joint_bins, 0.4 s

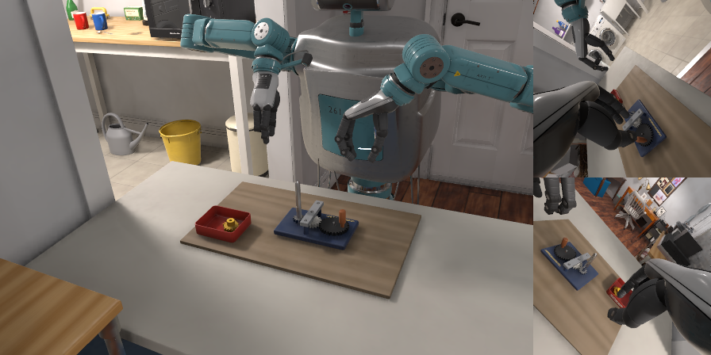R joints 127 25 -91 108 -102 78 -110, 523 -26 180, 0 0 -100, 96 28 0, 12, tips 15 28 124, 15 66 126, 7 43 74. L joints 111 57 -74 102 112 -74 -37, 523 203 180, 17 2 -98, -15 99 0, 24, tips 15 -27 125, 21 -67 126, 4 -66 125. Torso joints 186. Base. Camera 1330 564 614, -70 -53 -48, -57 82 -7

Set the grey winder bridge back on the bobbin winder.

done
